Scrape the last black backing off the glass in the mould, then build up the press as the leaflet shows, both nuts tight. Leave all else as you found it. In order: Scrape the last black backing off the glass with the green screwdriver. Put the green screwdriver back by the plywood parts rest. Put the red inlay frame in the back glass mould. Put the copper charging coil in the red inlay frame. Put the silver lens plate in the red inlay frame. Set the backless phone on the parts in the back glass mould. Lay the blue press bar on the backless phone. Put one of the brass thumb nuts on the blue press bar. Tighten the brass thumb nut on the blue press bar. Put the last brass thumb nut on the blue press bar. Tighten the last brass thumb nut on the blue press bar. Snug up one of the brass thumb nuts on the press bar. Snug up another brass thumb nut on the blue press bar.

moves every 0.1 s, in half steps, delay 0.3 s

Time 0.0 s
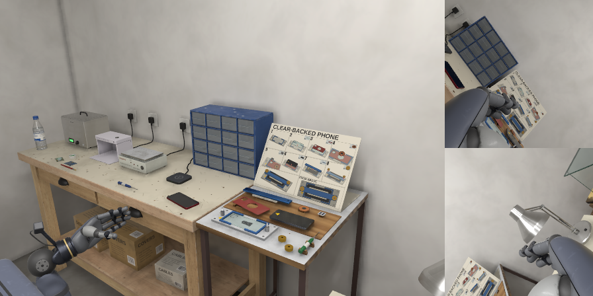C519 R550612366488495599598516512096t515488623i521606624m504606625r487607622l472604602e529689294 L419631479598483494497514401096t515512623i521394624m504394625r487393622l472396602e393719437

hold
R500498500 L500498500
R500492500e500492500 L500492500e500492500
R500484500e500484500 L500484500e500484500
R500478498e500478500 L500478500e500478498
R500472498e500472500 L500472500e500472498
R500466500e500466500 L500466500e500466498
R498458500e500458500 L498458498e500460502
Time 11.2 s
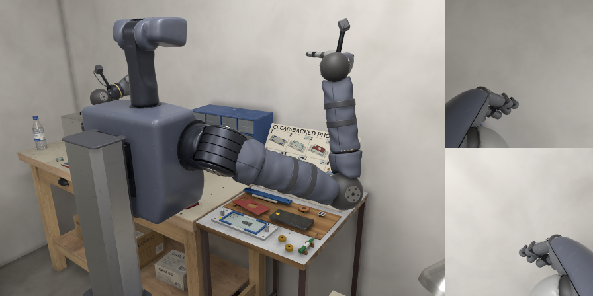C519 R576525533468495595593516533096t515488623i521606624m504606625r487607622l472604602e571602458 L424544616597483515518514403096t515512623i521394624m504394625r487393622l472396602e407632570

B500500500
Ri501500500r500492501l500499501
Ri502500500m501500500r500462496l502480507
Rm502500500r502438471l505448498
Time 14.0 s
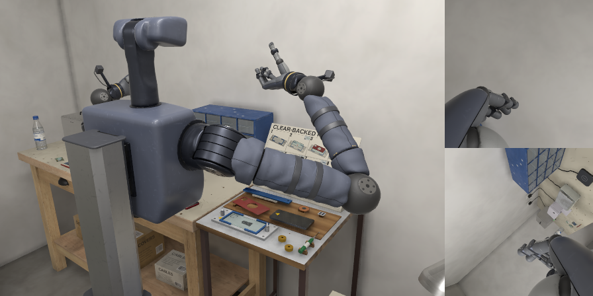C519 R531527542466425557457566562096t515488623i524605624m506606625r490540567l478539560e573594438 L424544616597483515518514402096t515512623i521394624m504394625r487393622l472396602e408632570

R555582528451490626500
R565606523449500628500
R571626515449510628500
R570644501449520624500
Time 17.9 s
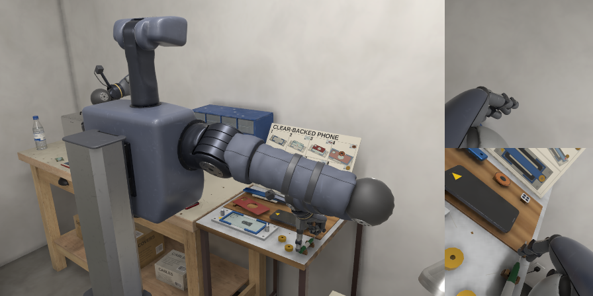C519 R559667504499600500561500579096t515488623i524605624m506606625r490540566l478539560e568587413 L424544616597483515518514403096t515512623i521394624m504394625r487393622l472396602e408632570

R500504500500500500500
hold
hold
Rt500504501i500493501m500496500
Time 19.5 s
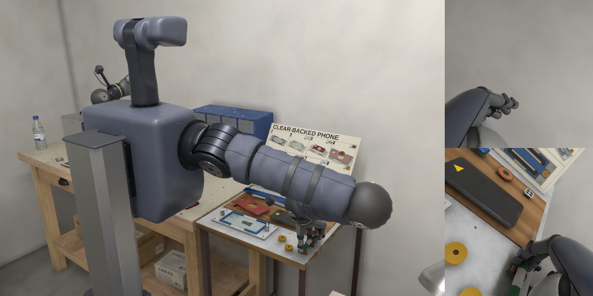C519 R560670504500600500561500579056t515516626i525586627m504587625r490540562l479540556e568588413 L424544616597483515518514403096t515512623i521394624m504394625r487393622l472396602e408632570

R500490500t500504499i498494499r500501498l500501498
R500464500t500505500l500501498
R494444504498502504500t501508499i498494500m502493499r499501499l500501498
R485442515495510516500i498493500m502492499r499501499
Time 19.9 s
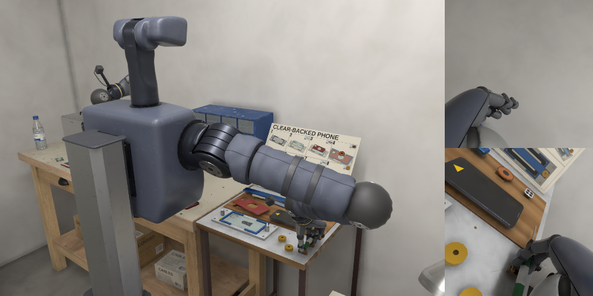C519 R560669504500600500561500579052t515516624i526582625m504584625r491540558l479540553e568588413 L425544616597483515518514402096t515512623i521394624m504394625r487393622l472396602e408632570

R477454527493514526500
R475468533491516530500r500501499
R475478533489518530500
R473482531491518530500
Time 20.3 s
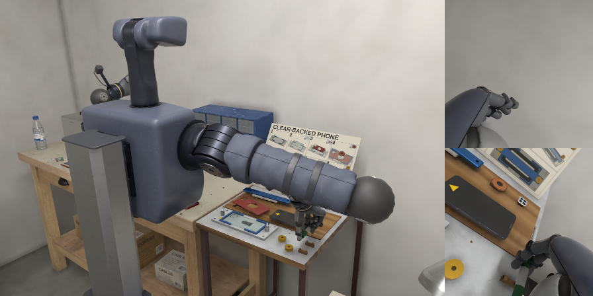C519 R556658507489599498566509575050t515515624i526579625m504581625r490541557l478541552e569585415 L424544616597483515518514403096t515512623i521394624m504394625r487393622l472396602e408632570

R471482531491518530500r500502499
R473480531491516530500
R473482531491516530500
R473482531491518530500e510506540
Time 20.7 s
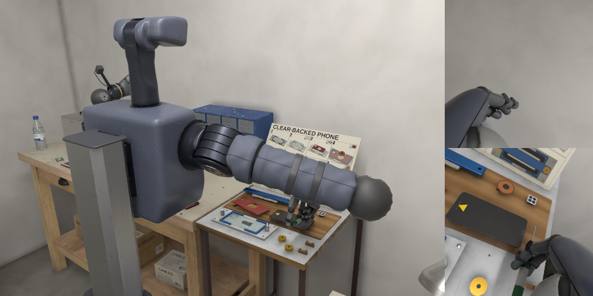C519 R550653513466594494571530564050t515515624i526579625m504581625r490542556l478541551e571589423 L425544616597483515518514403096t515512623i521394624m504394625r487393622l472396602e408632570

R473482531491518530500
R473482531491518530500
R471484529491518532500
R471484529491516532500
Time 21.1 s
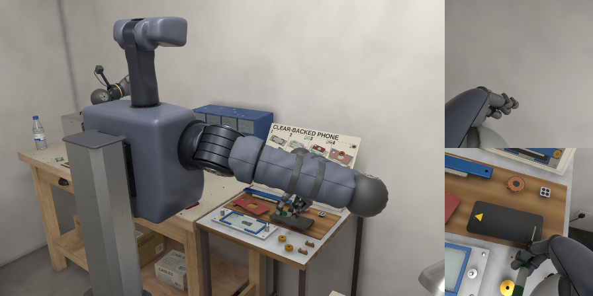C519 R543649520444583493569551552050t515515624i526579625m504581625r490543556l478541551e573591432 L424544616597483515518514403096t515512623i521394624m504394625r487393622l472396602e407632570

R473484529491516530500
R473484529489518530500
R471484529491518530500
R471482529491518530500
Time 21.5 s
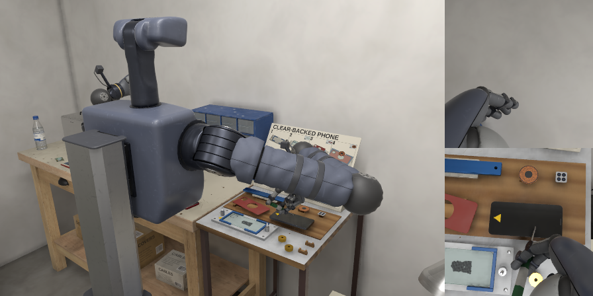C519 R535645527425566496560570539050t515515624i526579625m504581625r490543556l478541551e573594439 L424544616597483515518514403096t515512623i521394624m504394625r487393622l472396602e407632570

R471484529491518530500
R471486529491518530500
R471484529491516530500
R471484527491516530500
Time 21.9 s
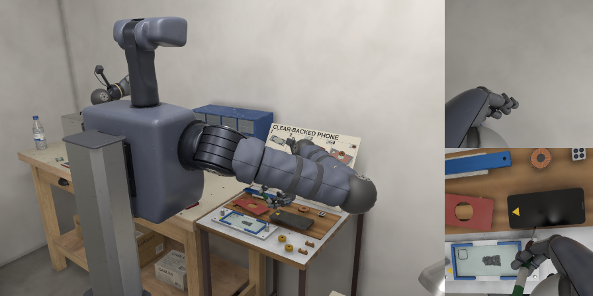C519 R529640534412547504546585526050t515515624i526579625m504581625r490543556l478541551e573598445 L424544616597483515518514403096t515512623i521394624m504394625r487393622l472396602e407632570

R469484527491518530500
R469484529491518530500
R469484527491518530500
R469486527491518530500
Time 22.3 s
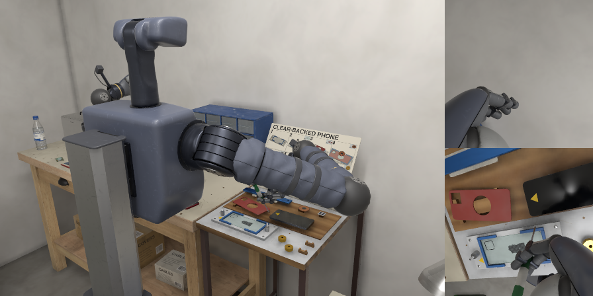C519 R521636541404526513528595514050t515515624i526579625m504581625r490543556l478541551e571602450 L424544616597483515518514403096t515512623i521394624m504394625r487393622l472396602e407632570

R469492527491518530500
R471510525491516528500
R477528519495512522500
R486542511498506512500
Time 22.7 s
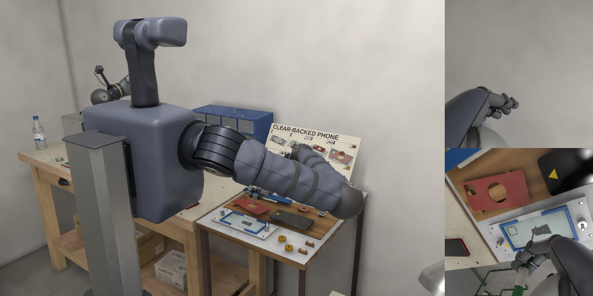C519 R514632547403505525506600504050t515515624i526579625m504581625r490543556l478541551e569607453 L424544616597483515518514403096t515512623i521394624m504394625r487393622l472396602e407632570

R496540502
R500522498
R502508498
hold
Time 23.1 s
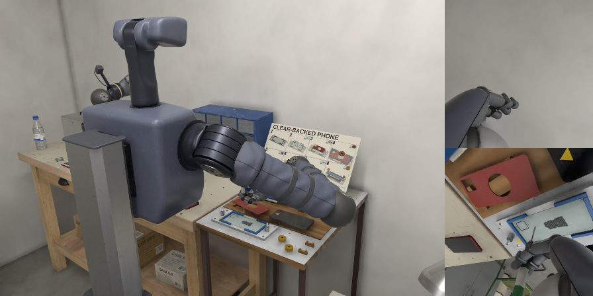C519 R511639550405495530495600502050t515515624i526579625m504581625r490543556l478541551e565613454 L424544616597483515518514402096t515512623i521394624m504394625r487393622l472396602e407632570

R500500500
R498502500
R492510500
R490518498498500500500e500500502
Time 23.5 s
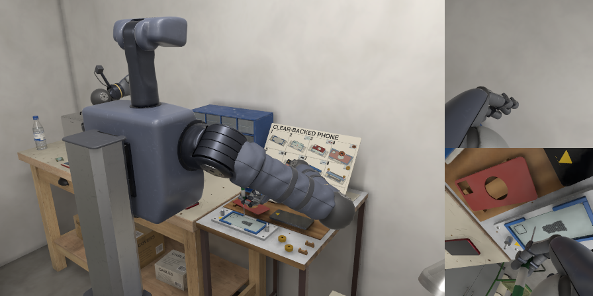C519 R511640550405495531496600502050t515515624i526579625m504581625r490543556l478541551e565613454 L424544616597483515518514403096t515512623i521394624m504394625r487393622l472396602e407632570

R494516500
R510510494
R531506473
R552504456
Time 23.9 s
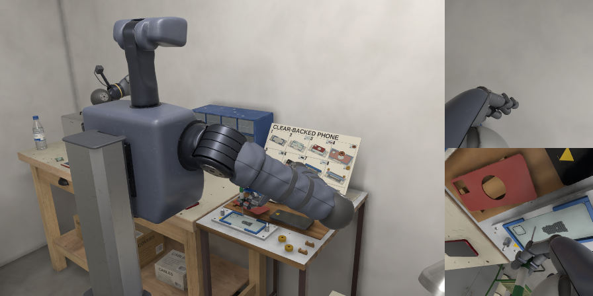C519 R510643550405495531495600501050t515514624i526579625m504580625r490543556l478541551e565613454 L424544616597483515518514402096t515512623i521394624m504394625r487393622l472396602e407632570

R560504450
R543504464
R496502502
R455504532
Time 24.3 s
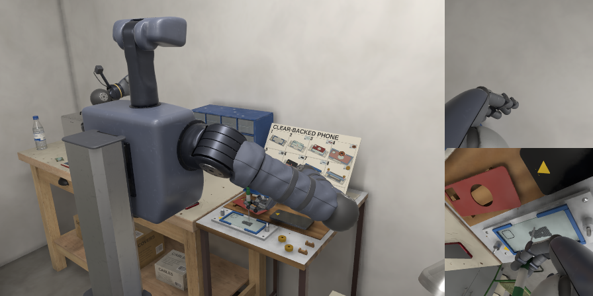C519 R519644543405495531495600501050t515513624i526577625m504579625r490543556l478541551e567611447 L424544616597483515518514403096t515512623i521394624m504394625r487393622l472396602e407632570

R438504546
R455502534
R502502494
R543502462
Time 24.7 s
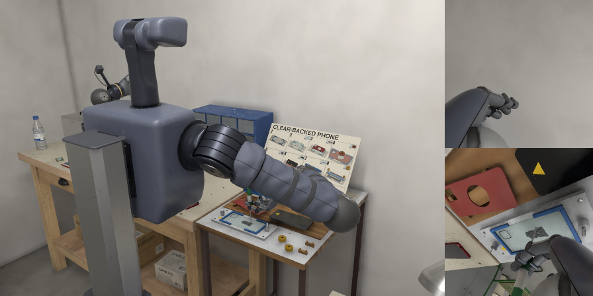C519 R513644547405496531496600501050t516512624i525577625m504578625r490543556l478541551e565613451 L424544616597483515518514403096t515512623i521394624m504394625r487393622l472396602e407632570

R560502450
R543502462
R494502502
R455502534
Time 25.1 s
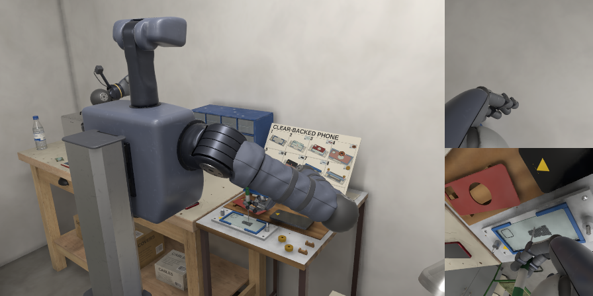C519 R519644542405495531496600501050t515513624i525577625m504579625r490543556l478541551e566611446 L424544616597483515518514403096t515512623i521394624m504394625r487393622l472396602e407632570

R440502546e492512544
R457502532
R504502494
R543502462
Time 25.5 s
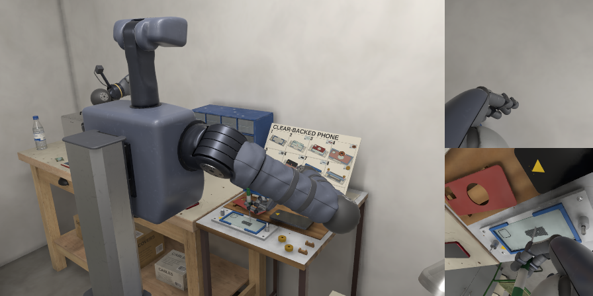C519 R513644546405496530496600501050t515513624i525577625m504578625r490543556l478541551e565612450 L424544616597483515518513403096t515512623i521394624m504394625r487393622l472396602e407632570

R560502450
R543502464
R496502502
R455504534
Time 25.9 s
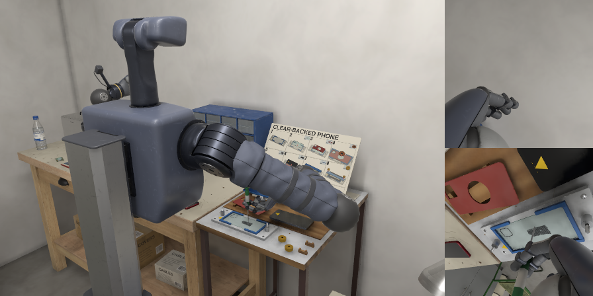C519 R518644541405495531495600501050t515513624i526577625m504579625r490543556l478541551e567611446 L424544616597483515518514403096t515512623i521394624m504394625r487393622l472396602e407632570

R438502546
R455502532
R504502494
R545502462
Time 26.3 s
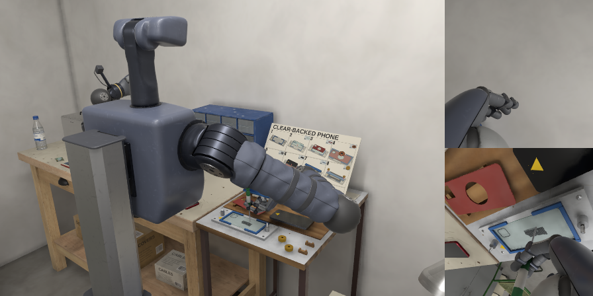C519 R512644546405496531496600501050t516513624i525576625m504578625r490543556l478541551e565613450 L424544616597483515518514403096t515512623i521394624m504394625r487393622l472396602e408632570

R560502450
R543502464
R496502502
R455502534
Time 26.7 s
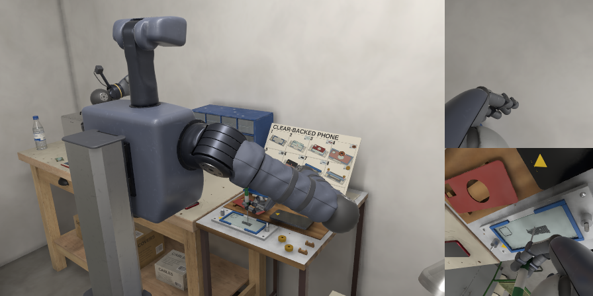C519 R518644541405495531496600501050t515513624i525577625m504579625r490543556l478541551e566611445 L424544616597483515518514403096t515512623i521394624m504394625r487393622l472396602e408632570

R438502546e494514544
R457502532
R504502494
R543502462
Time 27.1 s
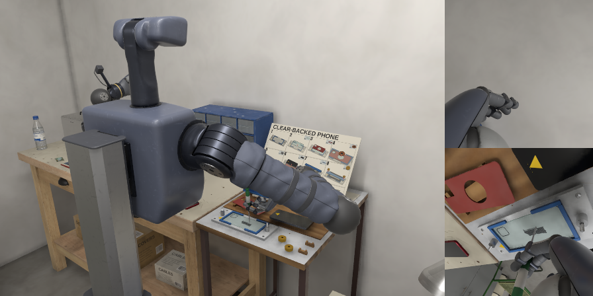C519 R512644545405496530496600501050t516513624i525576625m504578625r490543556l478541551e566612449 L424544616597483515518514403096t515512623i521394624m504394625r487393622l472396602e408632570

R560502450
R545502464
R496502502
R465502527
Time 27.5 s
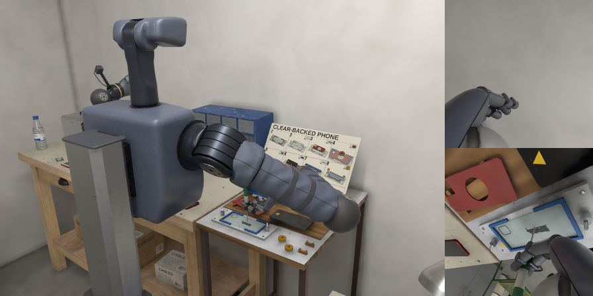C519 R517644540405495531496600501050t515513624i525577625m504579625r490543556l478541551e567610444 L424544616597483515518514403096t515512623i521394624m504394625r487393622l472396602e407632570

R473502521
R490502506
hold
hold
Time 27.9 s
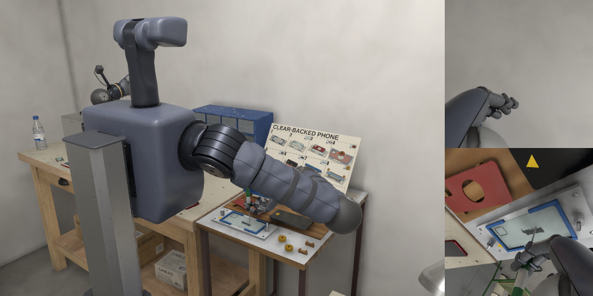C519 R514644542405496531496600501050t515513624i525576625m504578625r490543556l478541551e566611446 L424544616597483515518513402096t515512623i521394624m504394625r487393622l472396602e407632570

hold
R475504521
R457504534
R488502506
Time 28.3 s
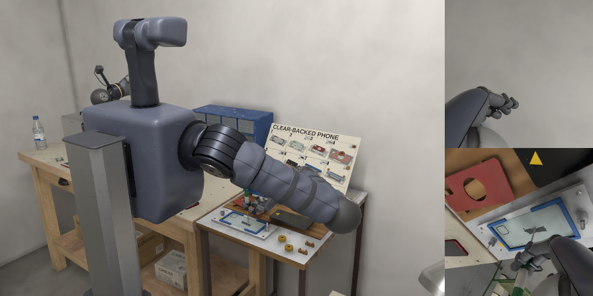C519 R514644542405495531496600501050t515513624i525577625m504578625r490543556l478541551e566612446 L425544616597483515518514403096t515512623i521394624m504394625r487393622l472396602e407632570

R533502471
R558502452
R554502454
R512502488
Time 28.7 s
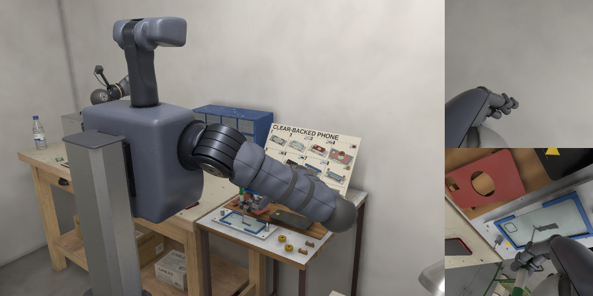C519 R512644543405496531496600501050t515513624i525576625m504578625r490543556l478541551e566612447 L424544617597483515518513402096t515512623i521394624m504394625r487393622l472396602e407632570

R465502527
R442502546500500498500e494514544
R446502542e494512540
R488502506e498502506
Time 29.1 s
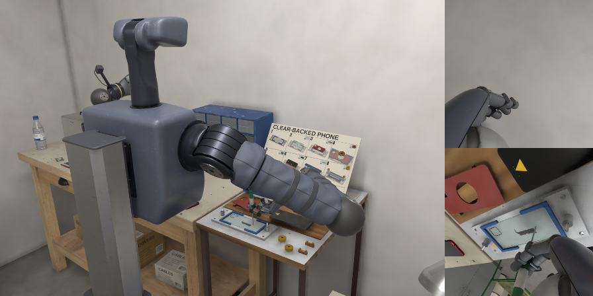C519 R515644540405495531495600501050t515513624i525576625m504578625r490543556l478541551e566611445 L425544615597483515518514403096t515512623i521394624m504394625r487393622l472396602e407632570

R535502469e507488470
R558502450
R552502454
R510504492
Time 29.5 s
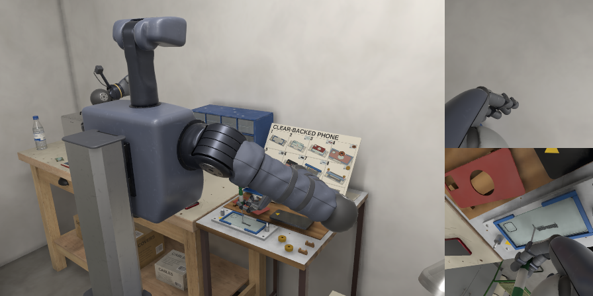C519 R512644543405496531496600501050t515513624i525576625m504578625r490543556l478541551e566611447 L424544616597483515518513402096t515512623i521394624m504394625r487393622l472396602e407632570

R465504527
R442502544
R448502542
R488502506
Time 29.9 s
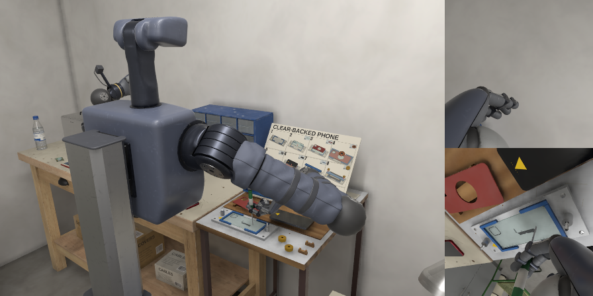C519 R515644540405496531496600501050t516513624i525576625m504578625r490543556l478541551e566611444 L425544616597483515518514403096t515512623i521394624m504394625r487393622l472396602e407632570

R535502471
R558502452
R552502454
R512502490
